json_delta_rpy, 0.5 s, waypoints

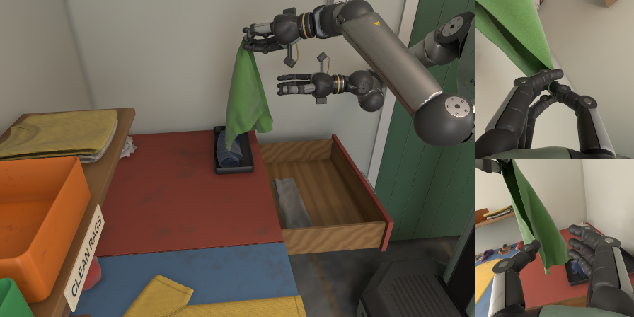R 624 -213 1107, 100 -6 -3, -7 -98 -21, 45, tips 0 -32 145, 23 30 147, 0 30 147, -23 30 147. L 741 -155 1273, 85 -45 -26, 51 62 59, 0, tips 0 0 141, 23 4 142, 0 -14 149, -23 4 143. Base. Camera 839 796 1511, -5 -84 -54, -100 8 -3

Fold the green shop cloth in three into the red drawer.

{"right": {"position": {"x": 0.0, "y": 0.1, "z": 0.0}, "grip": 0.36, "thumb": {"thumb_x": 0.0, "thumb_y": 0.8, "thumb_z": 0.3}, "index": {"index_x": 0.0, "index_y": 0.2, "index_z": 0.0}, "middle": {"middle_x": 0.0, "middle_y": 0.2, "middle_z": 0.0}, "ring": {"ring_x": 0.0, "ring_y": -0.6, "ring_z": 0.0}}, "left": {"position": {"x": 0.8, "y": -1.4, "z": 0.1}, "rotation": {"roll": -13.2, "pitch": 5.5, "yaw": 1.1}, "thumb": {"thumb_x": 0.0, "thumb_y": -9.5, "thumb_z": -5.4}, "index": {"index_x": 0.0, "index_y": 0.4, "index_z": -0.4}, "middle": {"middle_x": 0.0, "middle_y": 18.2, "middle_z": -7.5}, "ring": {"ring_x": 0.0, "ring_y": -0.7, "ring_z": 0.0}}, "base": {"forward": -0.1, "left": -0.1, "turn_left": 0.0}}
